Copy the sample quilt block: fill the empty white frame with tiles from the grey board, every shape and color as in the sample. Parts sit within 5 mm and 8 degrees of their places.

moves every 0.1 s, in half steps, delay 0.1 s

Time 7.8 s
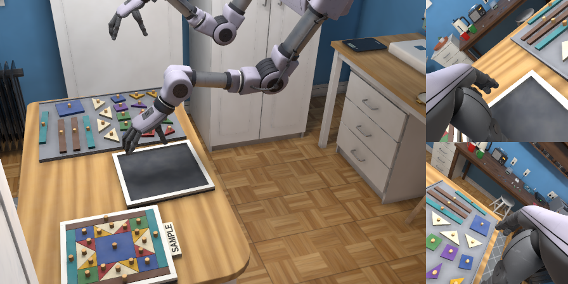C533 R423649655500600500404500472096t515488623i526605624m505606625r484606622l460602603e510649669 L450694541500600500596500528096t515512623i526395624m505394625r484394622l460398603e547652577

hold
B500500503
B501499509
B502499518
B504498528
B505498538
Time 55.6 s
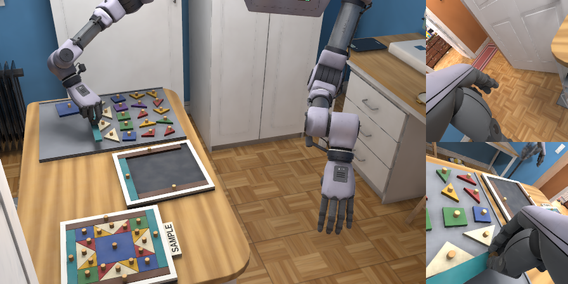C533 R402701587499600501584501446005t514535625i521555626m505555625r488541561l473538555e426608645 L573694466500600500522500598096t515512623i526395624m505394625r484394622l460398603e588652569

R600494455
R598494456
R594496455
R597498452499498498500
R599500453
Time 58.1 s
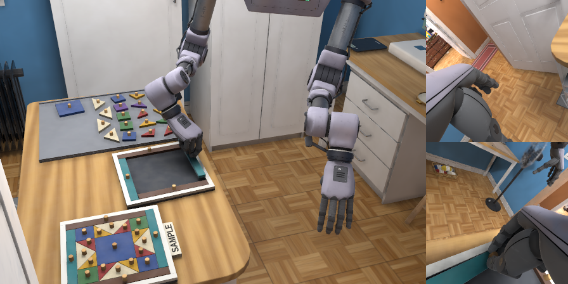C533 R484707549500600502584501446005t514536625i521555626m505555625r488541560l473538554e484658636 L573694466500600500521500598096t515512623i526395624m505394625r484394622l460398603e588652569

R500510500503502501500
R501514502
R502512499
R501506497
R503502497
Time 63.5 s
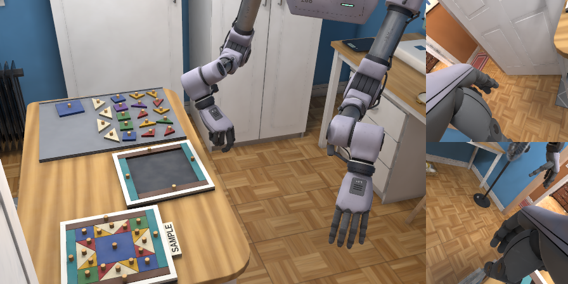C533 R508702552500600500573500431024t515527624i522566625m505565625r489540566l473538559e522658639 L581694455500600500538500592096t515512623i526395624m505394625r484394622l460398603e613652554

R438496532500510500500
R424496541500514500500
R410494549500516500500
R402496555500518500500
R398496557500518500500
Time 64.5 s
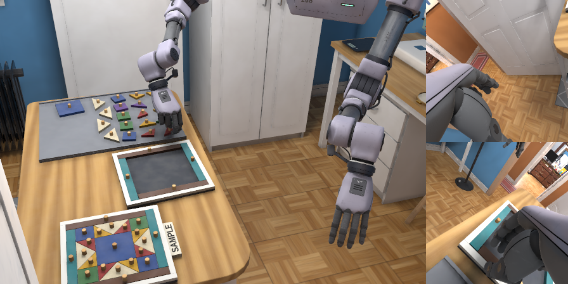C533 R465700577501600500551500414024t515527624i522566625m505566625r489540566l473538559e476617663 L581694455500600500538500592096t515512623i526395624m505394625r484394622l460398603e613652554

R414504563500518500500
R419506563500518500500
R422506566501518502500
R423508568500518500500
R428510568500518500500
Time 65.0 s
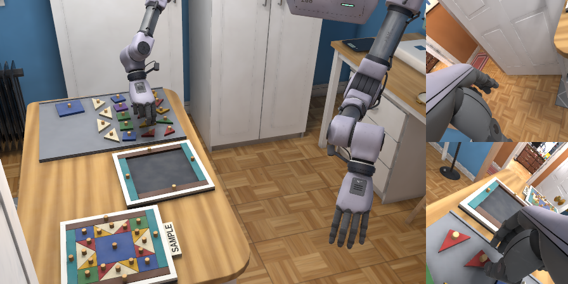C533 R443701593500600500537500407024t515527624i522566625m505566625r489540566l473538559e465596660 L581694455500600500538500592096t515512623i526395624m505394625r484394622l460398603e613652554

R430512569500518500500
R431512571502518499500
R434512572502518499500
R440512567500518500500
R448512559500516500500
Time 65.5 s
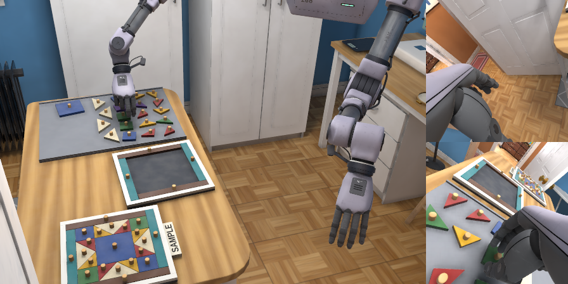C533 R425704610500600500521500402024t515527624i522566625m505566625r489540566l473538559e465598660 L581694455500600500538500592096t515512623i526395624m505394625r484394622l460398603e613652554

R459512545500512500500
R471508533503508501500
R484504518
hold
R500502500500500500500
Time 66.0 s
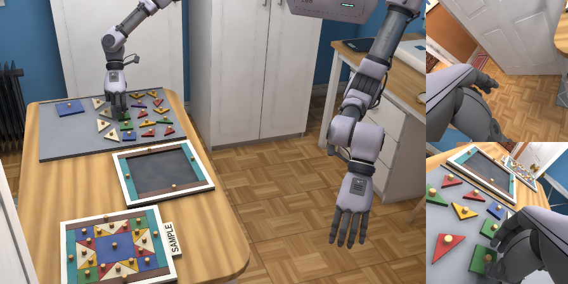C533 R417706619500600500513500401024t515527624i522566625m505566625r489540566l473538559e468604660 L581694455500600500538500592096t515512623i526395624m505394625r484394622l460398603e613652554

hold
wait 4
R497498499
hold
hold
hold
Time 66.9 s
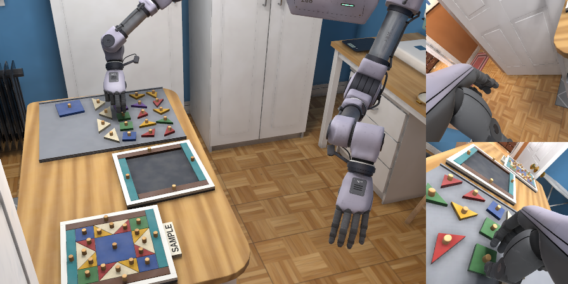C533 R417706619500600500513500401024t515527624i522566625m505566625r489540566l473538559e468605660 L581694455500600500538500592096t515512623i526395624m505394625r484394622l460398603e613652554

R501514502t500501500i500499500m500498500
R501528502t500504500i500496500m500495500
R503528501m500495500
R502520499t500504500i500496500m500494500
Rt500504500i500496500m500494500
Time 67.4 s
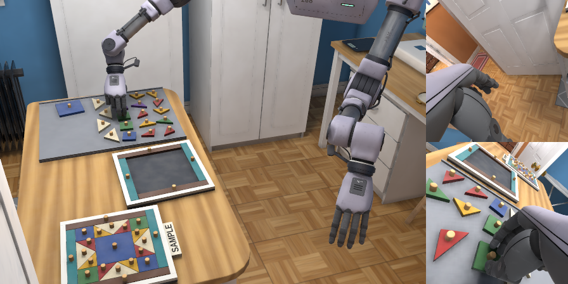C533 R417711619500600500513500401016t515531624i522563625m505561626r489540566l473538559e470611658 L581694455500600500538500592096t515512623i526395624m505394625r484394622l460398603e613652554

Ri500496500m500494500
Rt499504500i500495500m500494500
Rt499504500i500495500m500495499
Rt500502500i500495500
Rt501504499i500499499
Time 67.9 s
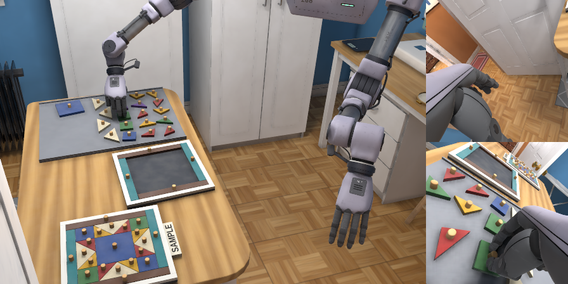C533 R417711619500600500513500401006t515535625i521558626m505553626r489540566l473538559e470611658 L581694455500600500538500592096t515512623i526395624m505394625r484394622l460398603e613652554

Ri500499499r500500498l500500498
Rt501507498i500497499m500497499r500500497
Rr500500497l500500497
R500498500t500505499i500495499r500501498
R498490501498500501500
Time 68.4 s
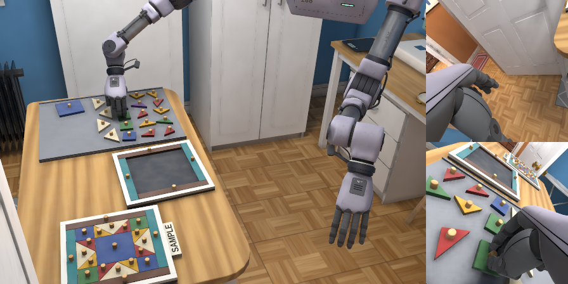C533 R417711620500600500513500401004t515536624i521558626m505551625r489540563l473538557e470611658 L581694455500600500538500592096t515512623i526395624m505394625r484394622l460398603e613652554

R498476501
R498458501
R498448496500502500500
R494462483500506500500
R491484465500512500500
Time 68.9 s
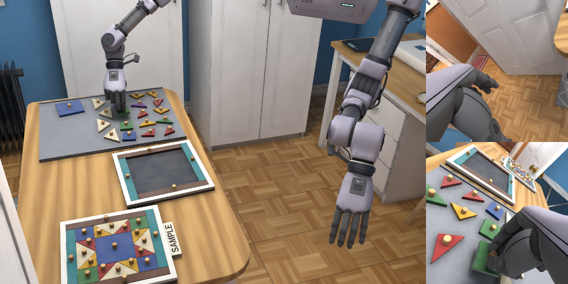C533 R416703619499600500512500401004t515535625i521557626m505551625r489541562l473538556e465598660 L581694455500600500538500592096t515512623i526395624m505394625r484394622l460398603e613652554

R486498440499520498500m500499500r500500499l500501499
R482498421499526498500
R477496405500530500500
R475496397501534502500
R478496394499536503500
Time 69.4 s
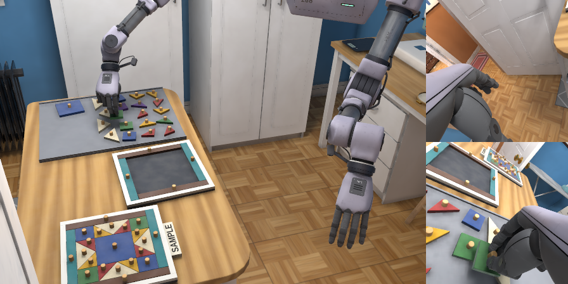C533 R412701601501600500492500400004t515535625i521557626m505551626r489541561l473539555e467606658 L581694455500600500538500592096t515512623i526395624m505394625r484394622l460398603e613652554

R480496393498536501500
R486496397498536501500
R490496399499536503500
R497498401500536504500
R503500404501536502500
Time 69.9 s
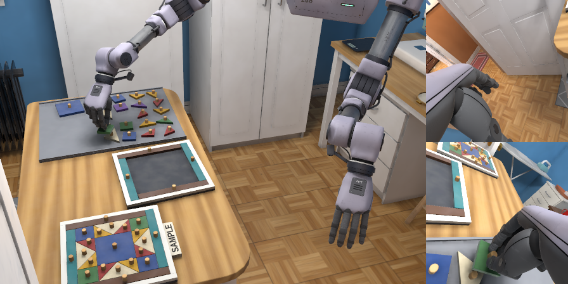C533 R409700577501600499464500407004t515535625i521557626m505551626r489541561l473539555e473623650 L581694455500600500538500592096t515512623i526395624m505394625r484394622l460398603e613652554

R510502410501536502500
R516502414501536502500
R526502416501536502500
R532504420501536502500
R538504424501536502500
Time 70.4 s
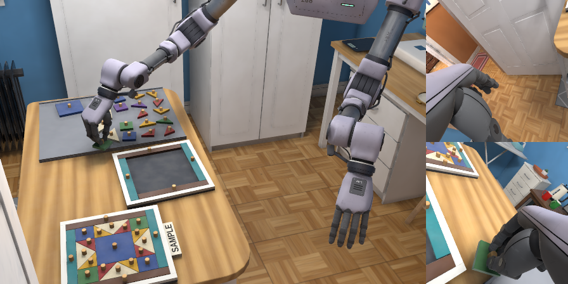C533 R412700554500600499437500423004t515535625i521557626m505551626r489541561l473539555e483640631 L581694455500600500538500592096t515512623i526395624m505394625r484394622l460398603e613652554

R545504425500536500500
R551504429500536500500
R557506432500536500500
R562508437501536502500
R568508436501536502500
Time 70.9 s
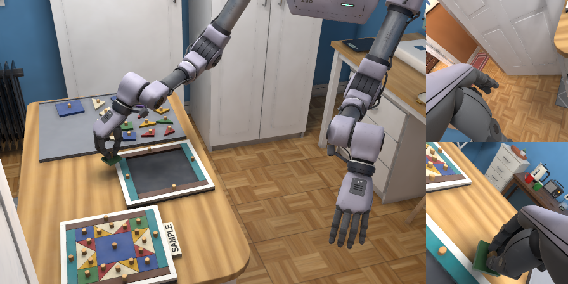C533 R425701534500600499414500449004t515535625i521557626m505551626r489541561l473539555e500651608 L581694455500600500538500592096t515512623i526395624m505394625r484394622l460398603e613652554

R573506438500536500500
R573506443500534500500
R569506449500532500500
R564506453500528500500
R552504464500522500500
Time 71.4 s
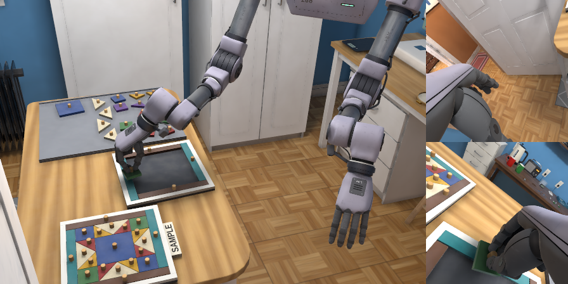C533 R443702520499600499403499478004t515535625i521557626m505551626r489541561l473539555e516653592 L581694455500600500538500592096t515512623i526395624m505394625r484394622l460398603e613652554

R537508475502516499500
R518520487502510499500t502506498
R506530495
R502524499500500500500
R500510500
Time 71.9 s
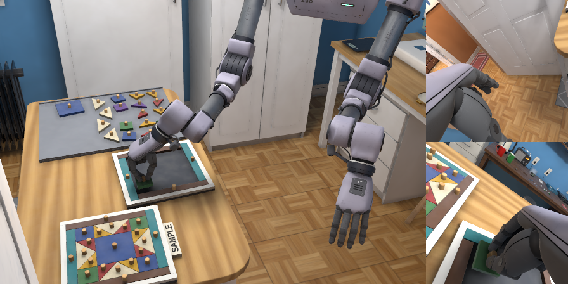C533 R450707515500600500401500488004t516536624i521557626m505551626r489541561l473539555e519651587 L581694455500600500538500592096t515512623i526395624m505394625r484394622l460398603e613652554

hold
hold
R499502503501494502500
R500504504501490506500
R500508504
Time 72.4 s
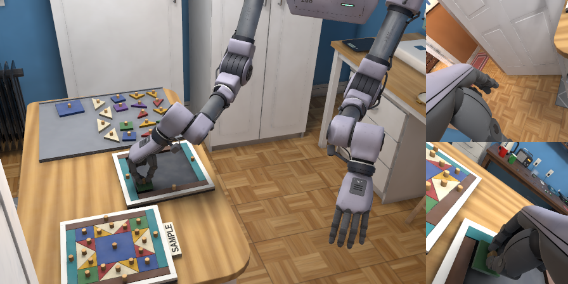C533 R450708515498600500401498485004t516536624i521557626m505551626r489541561l473539555e520652587 L581694455500600500538500592096t515512623i526395624m505394625r484394622l460398603e613652554

R501512502
R499514498t500505499
R499512498
R498508496
R497504493
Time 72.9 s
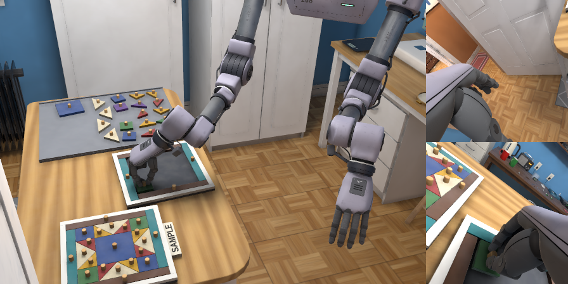C533 R450710515497600499401497483004t515535625i521557626m505551626r489541561l473539555e520652588 L581694455500600500538500592096t515512623i526395624m505394625r484394622l460398603e613652554

R496502491
R497502493500498500500
hold
R499502498
hold
